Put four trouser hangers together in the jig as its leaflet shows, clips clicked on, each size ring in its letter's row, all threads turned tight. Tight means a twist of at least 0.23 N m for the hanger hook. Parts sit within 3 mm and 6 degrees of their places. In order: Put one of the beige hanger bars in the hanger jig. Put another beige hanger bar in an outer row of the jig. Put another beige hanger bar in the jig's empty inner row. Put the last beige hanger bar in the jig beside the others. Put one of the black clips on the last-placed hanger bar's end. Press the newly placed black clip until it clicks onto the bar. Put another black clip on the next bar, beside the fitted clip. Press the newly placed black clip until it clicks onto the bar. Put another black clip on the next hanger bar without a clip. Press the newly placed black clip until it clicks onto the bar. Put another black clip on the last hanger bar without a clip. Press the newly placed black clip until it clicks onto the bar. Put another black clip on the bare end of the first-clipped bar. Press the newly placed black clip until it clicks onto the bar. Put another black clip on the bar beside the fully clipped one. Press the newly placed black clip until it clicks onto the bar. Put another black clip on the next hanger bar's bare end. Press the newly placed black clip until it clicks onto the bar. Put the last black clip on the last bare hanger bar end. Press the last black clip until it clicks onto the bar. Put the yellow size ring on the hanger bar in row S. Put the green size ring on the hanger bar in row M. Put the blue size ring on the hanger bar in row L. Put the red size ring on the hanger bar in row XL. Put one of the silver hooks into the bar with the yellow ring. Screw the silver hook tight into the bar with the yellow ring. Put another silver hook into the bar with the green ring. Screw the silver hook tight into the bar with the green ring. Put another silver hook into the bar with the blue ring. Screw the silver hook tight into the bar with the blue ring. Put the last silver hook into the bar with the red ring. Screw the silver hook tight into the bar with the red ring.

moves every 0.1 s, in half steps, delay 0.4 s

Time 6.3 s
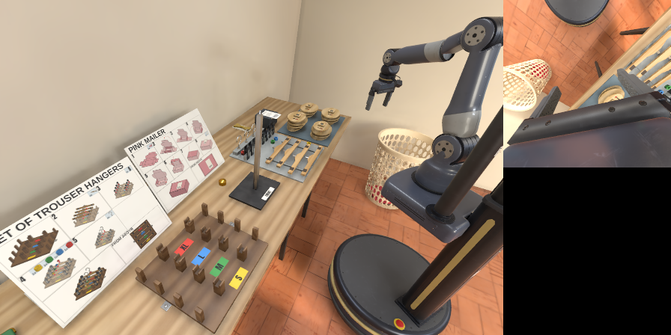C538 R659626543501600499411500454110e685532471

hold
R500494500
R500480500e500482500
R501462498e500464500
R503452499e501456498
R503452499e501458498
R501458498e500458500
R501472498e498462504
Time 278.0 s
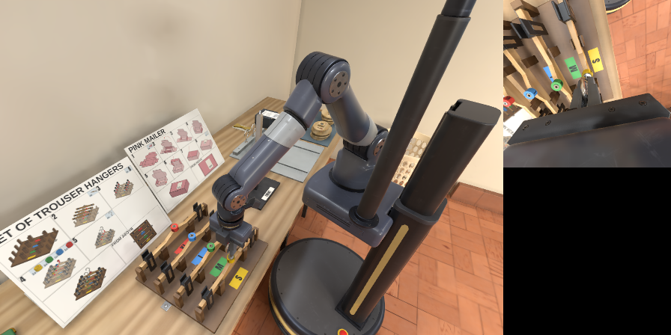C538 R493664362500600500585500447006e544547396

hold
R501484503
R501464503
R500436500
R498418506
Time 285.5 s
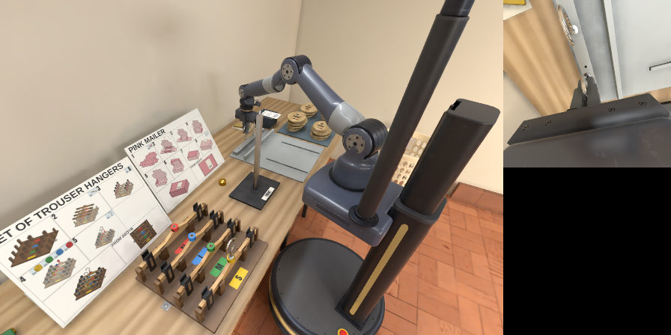C538 R498670552499600500588501452005e546567495

R454462387498494499500
R459464385
R461466382500496500500
R464468379500494500500
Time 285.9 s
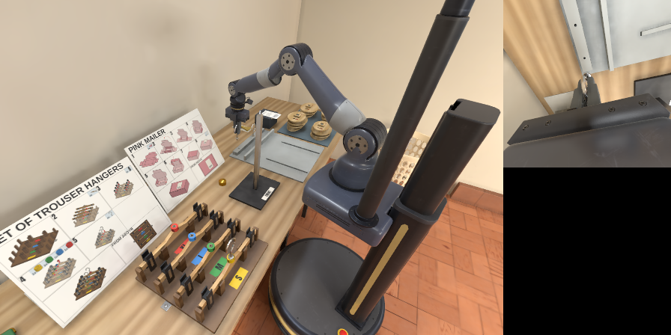C538 R486661528500600501590500456005e541556481

R467470378498494499500
R470472379497494501500
R474474376499494502500
R479478374500494500500
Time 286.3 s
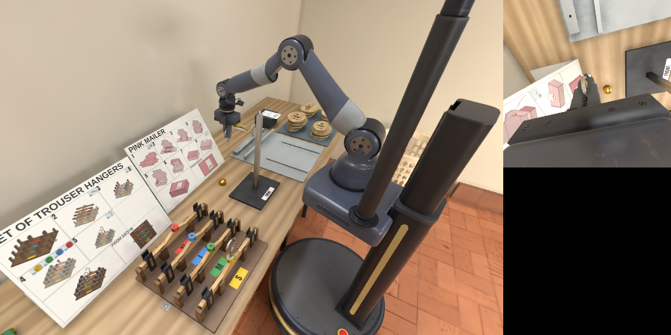C538 R477653503500600501591500459005e539548466

R482482371498494499500
R485484370498494499500
R491486372498494499500
R495490372498494499500
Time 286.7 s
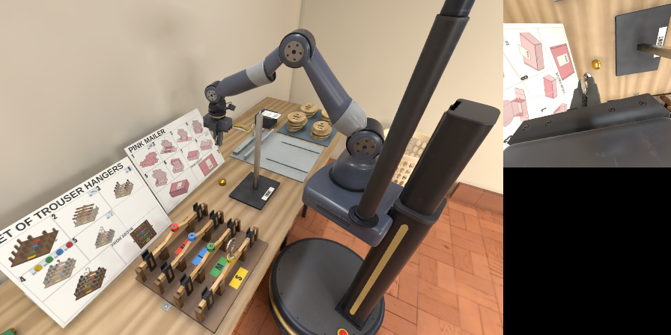C538 R471648476500600501593500463005e538543452

R498494371499494502500
R502496371499494502500
R507500370498494499500
R510502372498494499500
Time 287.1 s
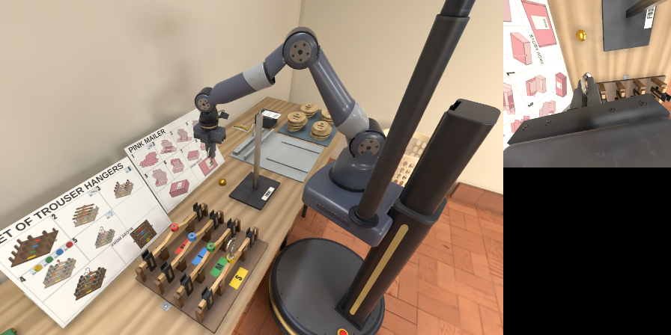C538 R468645448501600501595499467005e538541439

R513506371498494499500
R517508372498494499500
R522512370500494500500
R524514376499496502500
